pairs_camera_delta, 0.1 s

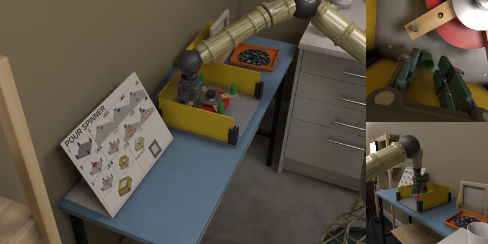R 26 -33 1777, 1 76 64, 92 25 -31, 38. Base. Camera 1173, -1 -77 -64

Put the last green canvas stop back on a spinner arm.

position x=+1 y=+9 z=+8 rotation rx=+0.0 ry=-0.1 rz=+0.1 | base forward=+0 left=+0 turn_left=+0.0
